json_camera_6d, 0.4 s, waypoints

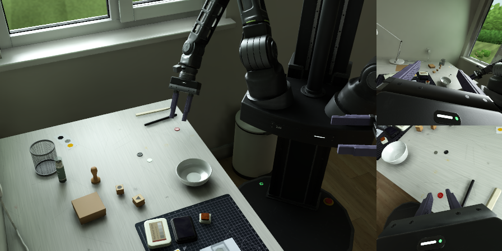R -38 -34 1672, -22 97 5, -93 -23 30, 40. L 389 23 1130, -99 -2 14, 12 -60 79, 110. Camera 1025, 0 -80 -60
{"right": {"position": [-0.038, -0.034, 1.672], "rotation": [-0.305, -0.026, -0.952, -0.926, -0.227, 0.303], "gripper": 0.040}, "left": {"position": [0.389, 0.023, 1.130], "rotation": [-0.068, -0.798, -0.599, 0.124, -0.602, 0.789], "gripper": 0.110}}

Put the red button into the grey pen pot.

{"right": {"position": [-0.043, 0.007, 1.684], "rotation": [-0.306, -0.025, -0.952, -0.925, -0.227, 0.303], "gripper": 0.040}, "left": {"position": [0.389, 0.022, 1.130], "rotation": [-0.068, -0.798, -0.599, 0.124, -0.602, 0.789], "gripper": 0.110}}
